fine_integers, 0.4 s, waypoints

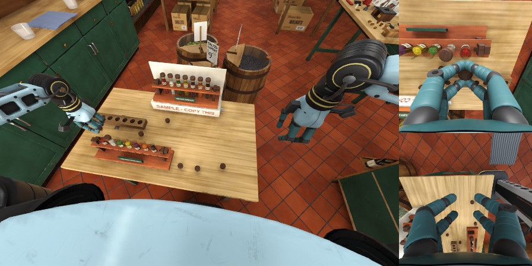R 384 -220 312, 0 0 -100, -100 2 0, 30, tips 19 -23 131, 19 23 131, -19 23 131, -19 -23 131. L 375 496 175, 0 0 -100, 0 100 0, 0, tips 19 4 130, 19 -6 131, -19 -5 130, -19 5 130. Base. Head 9 59. Camera 119 12 686, 50 8 -86, 16 -99 0
38394,-22008,31183,22033,-22380,30,3007,1854,-2309,13090,1857,2319,13108,-1857,2298,13118,-1857,-2280,13104,37527,49573,17525,11,31409,-37,0,1899,389,13039,1857,-587,13116,-1857,-507,13034,-1857,493,13009,0,0,0,1584,10373

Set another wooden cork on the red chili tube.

38393,-21990,31188,21879,-22429,49,3040,1854,-2289,13085,1857,2364,13135,-1857,2239,13042,-1857,-2241,13042,35128,49499,17059,110,31370,-65,0,1883,-1590,11856,1857,2501,11021,-1857,2274,11141,-1857,-2289,11115,5,12,6,1603,10367
